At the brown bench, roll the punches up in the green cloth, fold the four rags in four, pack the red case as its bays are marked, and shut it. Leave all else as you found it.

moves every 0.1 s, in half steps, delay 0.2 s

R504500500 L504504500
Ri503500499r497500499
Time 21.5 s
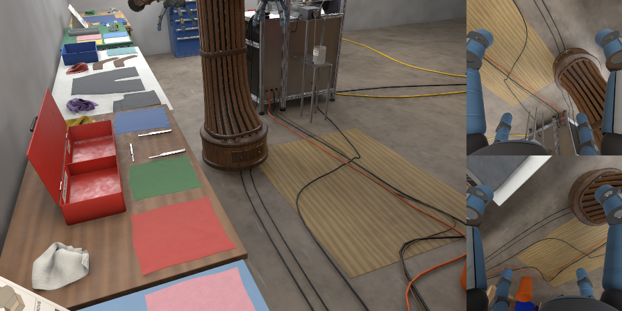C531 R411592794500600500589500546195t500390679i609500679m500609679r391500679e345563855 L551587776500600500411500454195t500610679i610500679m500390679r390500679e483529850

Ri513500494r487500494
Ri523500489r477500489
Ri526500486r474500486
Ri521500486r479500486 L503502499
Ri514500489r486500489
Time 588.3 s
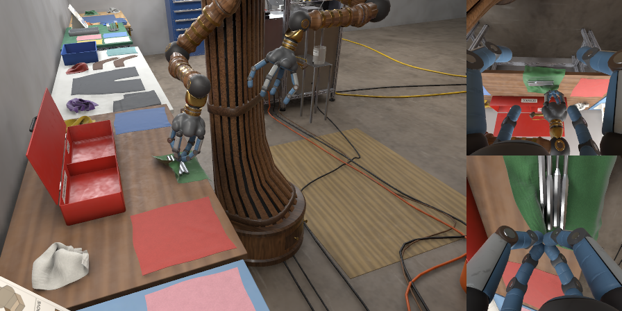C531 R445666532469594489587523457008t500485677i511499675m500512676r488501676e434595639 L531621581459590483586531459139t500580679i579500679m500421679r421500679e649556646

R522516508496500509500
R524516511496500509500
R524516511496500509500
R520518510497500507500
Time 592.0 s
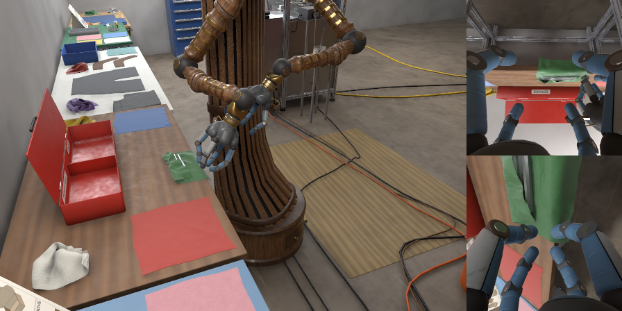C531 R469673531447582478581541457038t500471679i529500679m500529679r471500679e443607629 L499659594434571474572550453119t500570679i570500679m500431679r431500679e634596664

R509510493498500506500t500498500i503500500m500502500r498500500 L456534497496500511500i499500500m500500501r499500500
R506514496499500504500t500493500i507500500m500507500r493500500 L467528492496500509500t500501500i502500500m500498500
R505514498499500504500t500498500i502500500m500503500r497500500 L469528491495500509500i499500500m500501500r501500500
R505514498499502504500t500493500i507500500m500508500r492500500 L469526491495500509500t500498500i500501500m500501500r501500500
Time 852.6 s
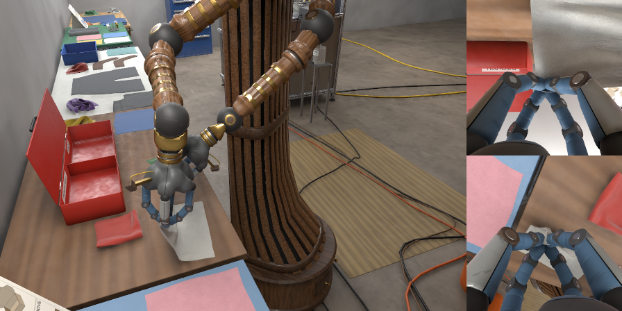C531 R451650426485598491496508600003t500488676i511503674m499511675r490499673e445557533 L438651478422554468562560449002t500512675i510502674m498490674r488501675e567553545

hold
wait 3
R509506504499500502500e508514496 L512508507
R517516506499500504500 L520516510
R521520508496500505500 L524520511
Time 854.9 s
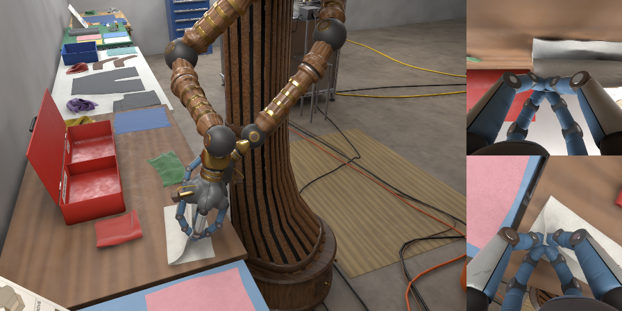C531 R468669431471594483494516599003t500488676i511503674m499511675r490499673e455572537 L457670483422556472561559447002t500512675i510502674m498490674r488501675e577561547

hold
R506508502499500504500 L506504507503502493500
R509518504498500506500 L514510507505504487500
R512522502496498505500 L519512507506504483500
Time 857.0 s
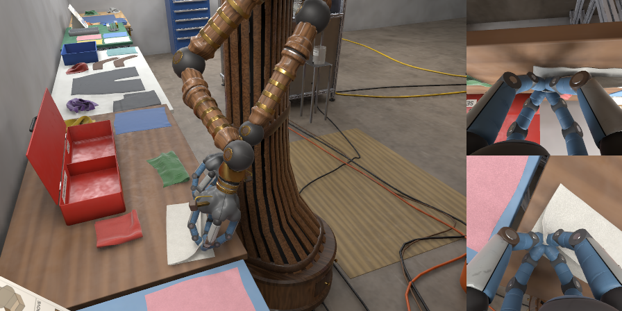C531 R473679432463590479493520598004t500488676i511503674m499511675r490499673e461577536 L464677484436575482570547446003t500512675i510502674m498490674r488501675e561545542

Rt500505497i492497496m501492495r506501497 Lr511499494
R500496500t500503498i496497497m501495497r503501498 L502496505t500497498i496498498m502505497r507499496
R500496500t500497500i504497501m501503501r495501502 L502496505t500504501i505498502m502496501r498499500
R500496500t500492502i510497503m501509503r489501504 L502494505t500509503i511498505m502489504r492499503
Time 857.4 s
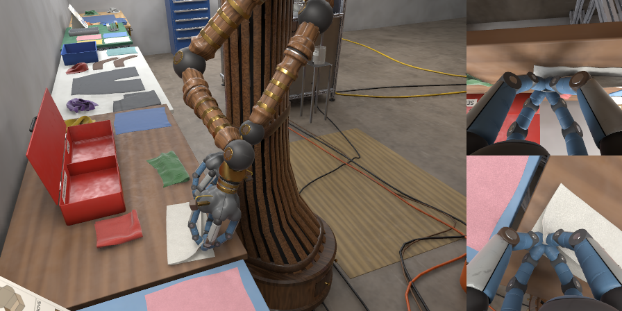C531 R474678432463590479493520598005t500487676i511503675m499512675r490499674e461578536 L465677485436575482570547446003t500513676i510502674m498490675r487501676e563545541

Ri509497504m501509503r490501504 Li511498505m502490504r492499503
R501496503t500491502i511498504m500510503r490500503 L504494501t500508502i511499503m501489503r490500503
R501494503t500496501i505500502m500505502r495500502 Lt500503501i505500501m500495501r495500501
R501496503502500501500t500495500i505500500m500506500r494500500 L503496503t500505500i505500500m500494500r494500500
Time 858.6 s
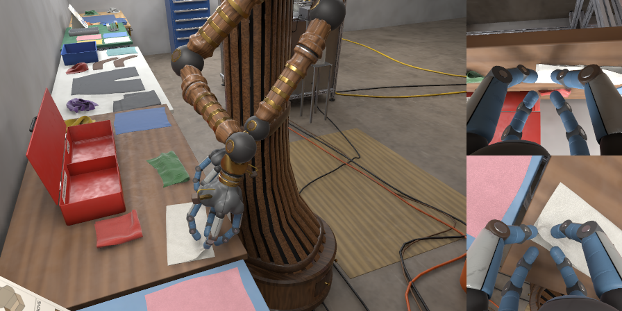C531 R476673433465591480493519598038t500471679i529500679m500529679r471500679e460576537 L470673487436574482570547446037t500529679i528500679m500471679r472500679e571542538

R488470510505514487500t500498500i503500500m500503500r497500500 L557464536501492498500t500502500i502500500m500497500r497500500
R485468511504518482500t500494500i507500500m500507500r493500500 L564458541501492498500t500506500i506500500m500493500r493500500
R485466511504520482500t500497500i503500500m500503500r497500500 L566458542501492498500t500502500i503500500m500497500r497500500
R481466512504520484500t500492500i508500500m500508500r492500500 L563458543503492499500t500507500i508500500m500493500r493500500
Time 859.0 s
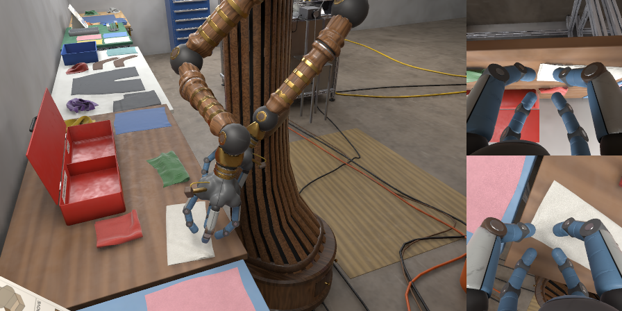C531 R475667434471594484502517599047t500467679i533500679m500533679r467500679e459575539 L479668492438575479573546449046t500533679i533500679m500467679r467500679e588540534

R479468511504518484500t500498500i503500500m500503500r497500500 L563458543503492497500t500502500i503500500m500498500r498500500
R480476514505516487500t500493500i507500500m500507500r493500500 L564458545501492496500t500507500i507500500m500493500r493500500
R482484515504512489500t500498500i503500500m500503500r497500500e504502506 L568462551501490496500t500502500i502500500m500498500r498500500
R482488515504510491500t500493500i508500500m500508500r492500500 L569464556503490497500t500507500i507500500m500493500r493500500e582484516
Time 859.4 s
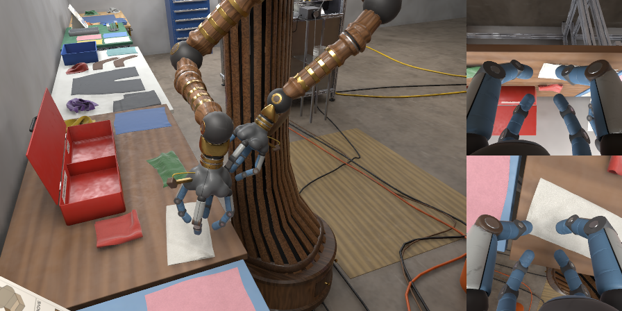C531 R472661437481598491518513598059t500461679i539500679m500539679r460500679e458574542 L493658500441577476577545455057t500538679i539500679m500462679r462500679e611537534

R482486515503512493500t500498500i503500500m500503500r497500500 L571462554503492497500t500502500i502500500m500498500r498500500
R482488515503512493500t500493500i506500500m500507500r494500500 L571464554503492497500t500507500i507500500m500493500r493500500
R482488515503510493500t500497500i502500500m500503500r498500500 L570464554503492497500t500502500i502500500m500497500r497500500
R481488516504510491500t500495500i505500500m500505500r495500500 L570464554503492497500t500506500i507500500m500493500r493500500
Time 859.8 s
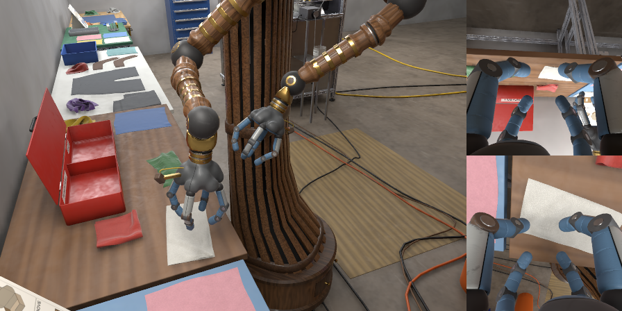C531 R468658440487599495527509596071t500455679i546500679m500546679r454500679e458574545 L509649511445579472581543461068t500544679i544500679m500457679r457500679e631535538

R479486516504510491500t500498500i503500500m500502500r497500500 L570464554503492497500t500502500i502500500m500498500r498500500
R479486516503510493500t500496500i505500500m500504500r495500500 L570464554501490496500t500507500i507500500m500493500r493500500e566476529
R482486515501510492500i503500500r497500500 L570464554501490496500t500502500i502500500m500498500r498500500e562474529
R482488515502512490500t500496500i504500500m500504500r496500500 L570464554503492497500t500506500i507500500m500493500r493500500e562472534
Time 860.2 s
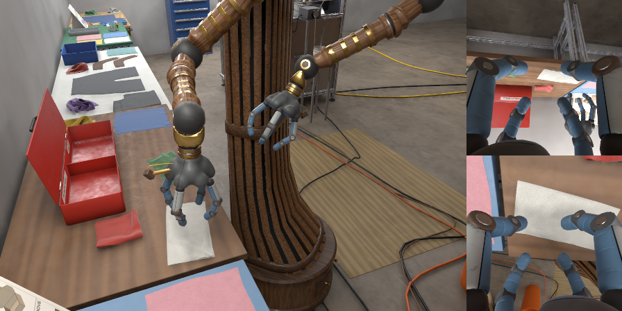C531 R464656443493600498535504594081t500450679i550500679m500550679r450500679e458573547 L524641522448580470584542467079t500550679i549500679m500451679r451500679e648532546

R482488515503510493500 L566466552504492495500t500507500i508500500m500492500r492500500
R488492510501506496500 L541480532
R496496505501502498500
L499502502
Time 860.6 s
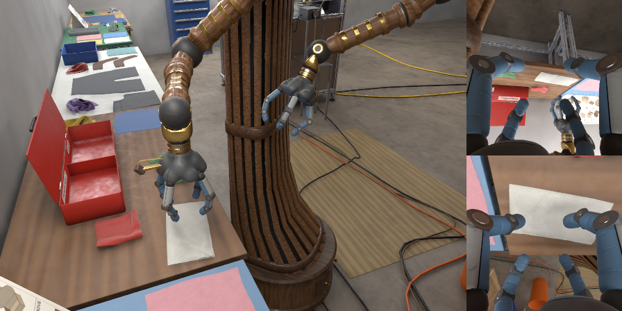C531 R460653446499600500542501591089t500445679i554500679m500554679r446500679e458572549 L539633532452582468587540473095t500558679i557500679m500443679r443500679e663527554

hold
hold
R500498504 L500500504
L500500506
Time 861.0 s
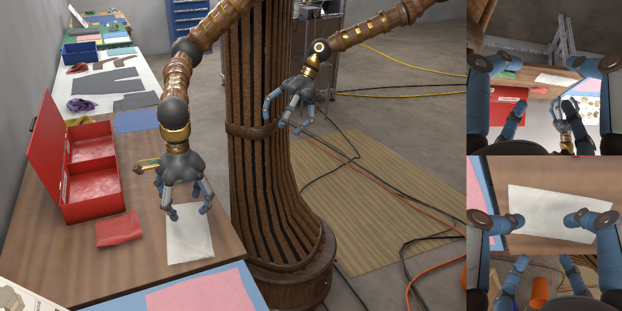C531 R460653445500600500542500591090t500445679i555500679m500554679r445500679e458572549 L539633532453582468588540473099t500559679i560500679m500440679r440500679e664526554

R500498504 L500502506
R499500504
hold
hold
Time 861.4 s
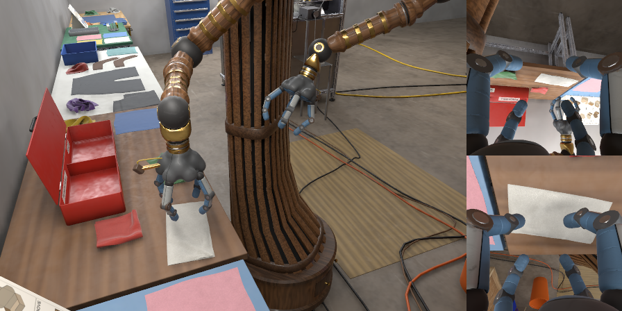C531 R460653446500600500542500591090t500445679i555500679m500554679r445500679e458572550 L539634533453582468588540473099t500559679i560500679m500440679r440500679e664527554

hold
R497526514500506500500t500496500i504500500m500504500r496500500
R495556526500512500500t500497500i503500500m500503500r497500500
R493568531500512500500t500493500i508500500m500508500r492500500e530528518
R491566531500512500500t500498500i502500500m500503500r498500500
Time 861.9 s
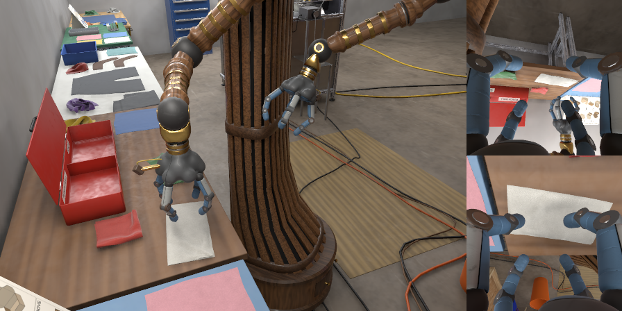C531 R460656447500600500544500590091t500444679i555500679m500555679r445500679e458573550 L539634533453582468588540473099t500559679i560500679m500440679r440500679e664527554

R493566530500514500500t500494500i507500500m500507500r493500500
R494564528499512502500t500493500i507500500m500507500r493500500
R496546518499508502500t500494500
R497526507
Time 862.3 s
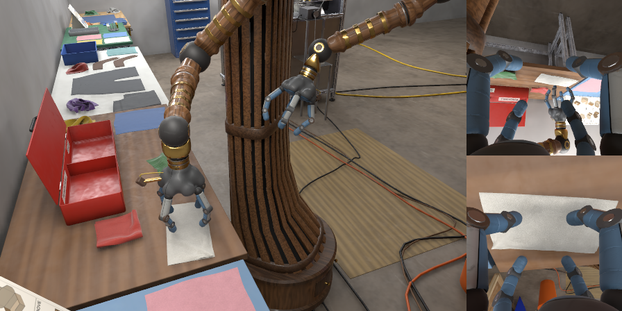C531 R458671453500600501553499585103t500439679i561500679m500561679r439500679e464578554 L539634533453582468588540473099t500559679i560500679m500440679r440500679e664527554

R499518502
R502516501
R501512503
R499506502
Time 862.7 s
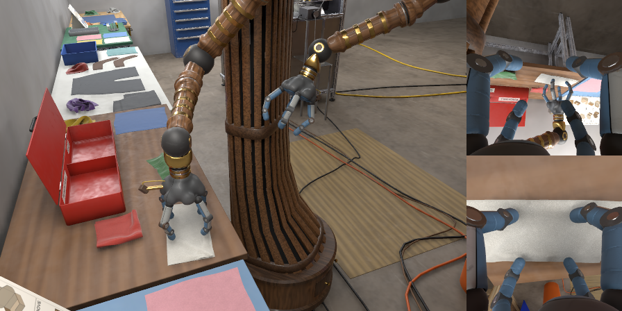C531 R458679455499600500556500583114t500433679i567500679m500567679r433500679e467580555 L539634533453582468588540473099t500559679i560500679m500440679r440500679e664527554

R499504502e507506498
R499504502
hold
hold
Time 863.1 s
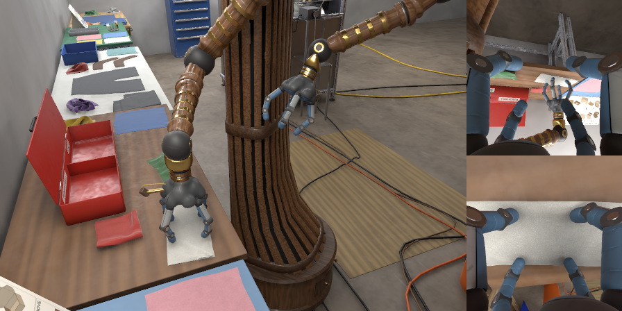C531 R458681455499600500556500583114t500433679i567500679m500567679r433500679e468581554 L539634533453582468588540473099t500559679i560500679m500440679r440500679e664527554

hold
R502502505500510500500
R503502510500520500500
R505502510499522502500
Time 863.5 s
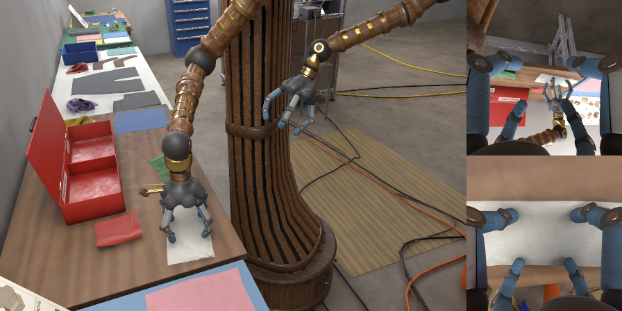C531 R458681455500600501556500583114t500433679i567500679m500567679r433500679e468581554 L539634533453582468588540473099t500559679i560500679m500440679r440500679e664527554

R505502510499524502500r499499501
R505502510499524502500
R505502508499524502500m499501500r500498501
R505502508499524502500
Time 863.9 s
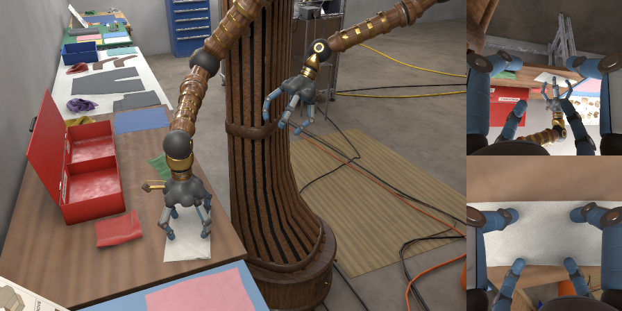C531 R459681457500600500569500572114t500433679i567500679m501567679r432501679e471583556 L539634533453582468588540473099t500559679i560500679m500440679r440500679e664527554

R505502510500524500500e526520503
R503502510502524501500
R503502510501526503500
R505502510501526503500
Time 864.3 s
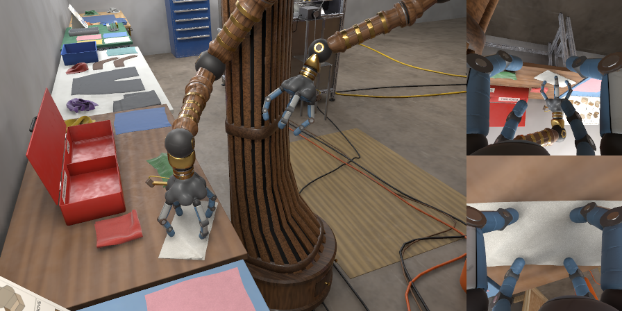C531 R460681458501600500581500559114t500433679i567500679m500567679r432500679e476587558 L539634533453582468588540473099t500559679i560500679m500440679r440500679e664527554

R505502510502524501500m499502501r501498500
R503504510502524501500
R503504510501524503500
R505502510501524503500
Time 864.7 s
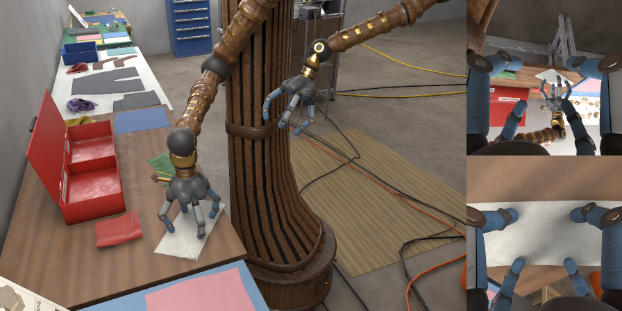C531 R461681459500600500590500544115t500433679i567500679m500568679r432500679e481589560 L539634533453582468588540473099t500559679i560500679m500440679r440500679e664527554

R505502510502524501500m499501500r501499499
R505504510500524500500
R505504510499526502500e529516502
R505502510501526503500e530516500
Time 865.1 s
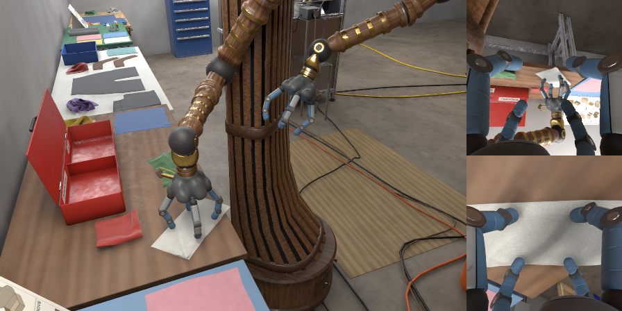C531 R462681461500600500596500527115t500433679i567500679m500567679r433499679e485592561 L539634533453582468588540473099t500559679i560500679m500440679r440500679e664527554

R505502508501524503500e526514499
R505502510501524503500r500500501e523512500
R505502510500524500500e525512501
R505502508500524500500
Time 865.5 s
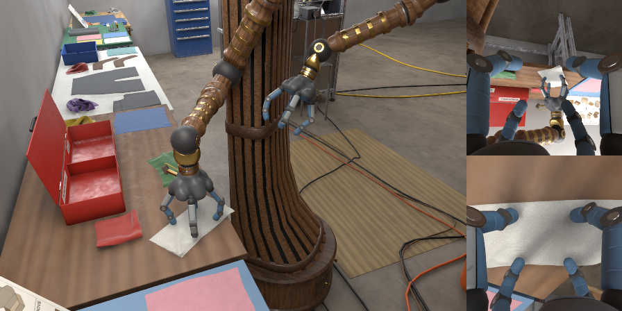C531 R463681463500600500599500511114t500433679i567500679m500567679r433499678e491595562 L539634533453582468588540473099t500559679i560500679m500440679r440500679e664527554

R503502510501524503500
R503502510501524503500r501500500
R502502507502524501500
R500502504502524501500e504504495
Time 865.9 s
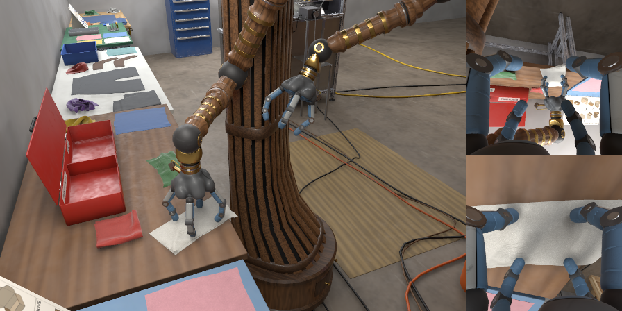C531 R464681464500600499600500492115t500433679i567500679m500567679r432500679e496597563 L539634533453582468588540473099t500559679i560500679m500440679r440500679e664527554

R499502502502524501500e487496500
R499502502502524501500
R499502504500524500500m499501501
R499502504500526500500
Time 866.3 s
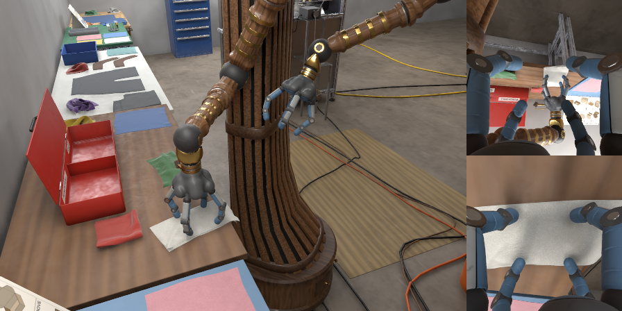C531 R464681464500600500597500474115t500433679i567500679m500568679r433501679e497597563 L539634533453582468588540473099t500559679i560500679m500440679r440500679e664527554

R499502504502524501500e502500494
R499502502501514503500
Rr500498501
hold
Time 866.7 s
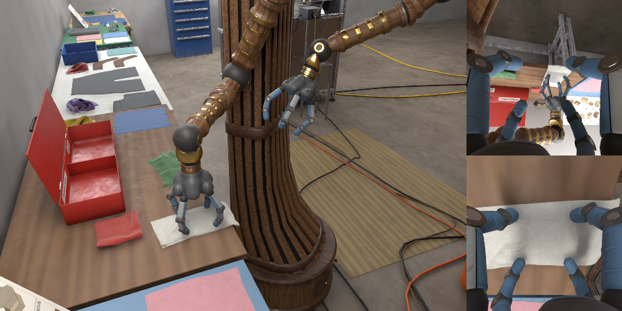C531 R464681465500600500591500459116t500433679i567500679m500568679r433501679e499598562 L539634533453582468588540473099t500559679i560500679m500440679r440500679e664527554

hold
Rm498500500r500499500
R499500502
R499488502m498499500
R501472503r499499500e474488507
R500462504m501499500r499500500e457478512
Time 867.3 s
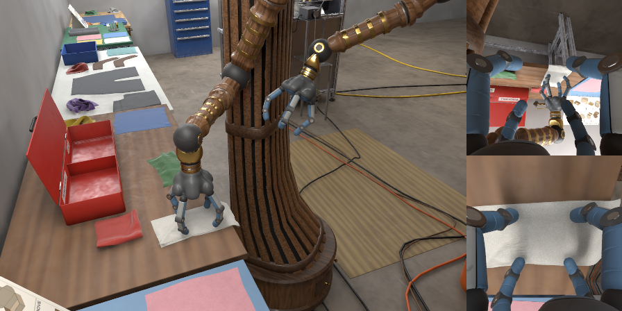C531 R464681465500600499591500458115t500433679i567500679m499568679r433499679e499598563 L539634533453582468588540473099t500559679i560500679m500440679r440500679e664527554

R500462504r499501500e464480510
R500476504e466480504
Re458476504
Re452472503
